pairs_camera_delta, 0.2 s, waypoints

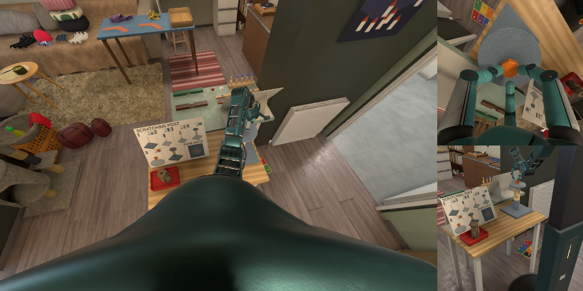R 152 -114 811, -1 50 86, -91 36 -22, 30, tips 0 -23 153, 20 12 153, -20 11 153. Base. Camera 971, 0 -50 -87

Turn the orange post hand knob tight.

position x=+1 y=+4 z=+7 rotation rx=+0.5 ry=-13.8 rz=-24.1 grip=-1 thumb thumb_x=+0 thumb_y=+0 thumb_z=+0 index index_x=+0 index_y=+0 index_z=+0 middle middle_x=+0 middle_y=+0 middle_z=+0 | base forward=+0 left=+0 turn_left=+0.0
